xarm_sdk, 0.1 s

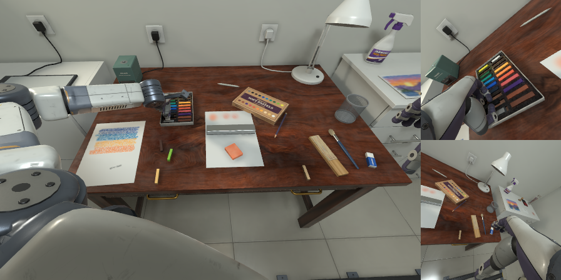R 450 -168 1080, 0 0 -100, 100 0 0, 96, tips 15 -12 123, 21 106 124, 4 106 125, -13 107 122, -28 104 102. L 538 467 776, 0 0 -100, -82 -57 0, 0, tips 17 -35 106, 19 -55 108, 6 -44 66, -10 -41 60, -22 -41 54. Base. Camera 117 36 1325, 55 30 -78, 47 -88 0
right.set_servo_cartesian([449.5, -168.0, 1080.4, -179.9, 0.0, 90.0])
right.set_gripper_position(850)
right.move_thumb(15.0, -12.0, 123.1)
right.move_index(21.1, 105.6, 124.2)
right.move_middle(4.0, 106.3, 125.3)
right.move_ring(-12.5, 106.7, 121.6)
right.move_little(-28.1, 104.4, 102.2)
left.set_servo_cartesian([538.2, 467.1, 775.8, 180.0, -0.3, -55.1])
left.set_gripper_position(0)
left.move_thumb(17.3, -34.9, 105.9)
left.move_index(18.7, -55.2, 107.9)
left.move_middle(6.3, -43.7, 66.1)
left.move_ring(-10.2, -40.6, 59.7)
left.move_little(-21.6, -40.5, 54.0)
base.move(0.0, 0.0, 0.0)

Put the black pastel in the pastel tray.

right.set_servo_cartesian([449.3, -168.1, 1080.4, -179.9, 0.0, 90.0])
left.set_servo_cartesian([538.0, 466.9, 773.7, 180.0, -0.2, -55.2])
left.move_thumb(17.9, -37.2, 104.6)
left.move_index(19.0, -53.1, 106.4)
left.move_middle(6.3, -43.7, 66.5)
left.move_ring(-10.4, -40.8, 59.8)
left.move_little(-21.2, -40.3, 54.7)
base.move(0.1, -0.1, 0.0)
